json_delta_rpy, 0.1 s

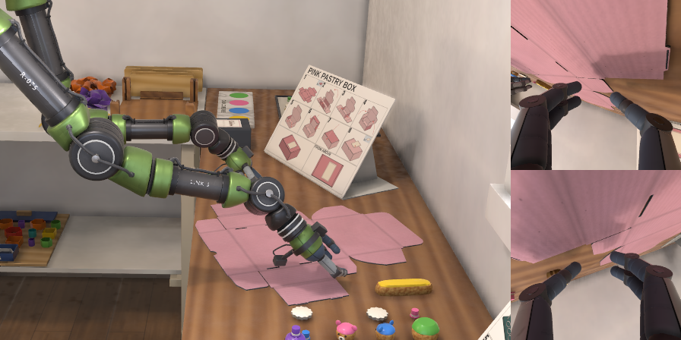R 793 -119 902, 63 45 -64, -32 89 31, 40, tips 0 -29 146, 12 28 147, -12 28 147. L 657 241 903, 64 -43 -64, 30 90 -31, 40, tips 0 29 145, 12 -28 147, -12 -28 147. Base. Camera 555 -1640 1690, 4 93 -36, 100 -3 3

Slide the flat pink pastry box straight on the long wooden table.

{"right": {"position": {"x": 0.1, "y": -0.1, "z": -0.5}}, "left": {"position": {"x": 0.2, "y": 0.4, "z": -0.4}}}
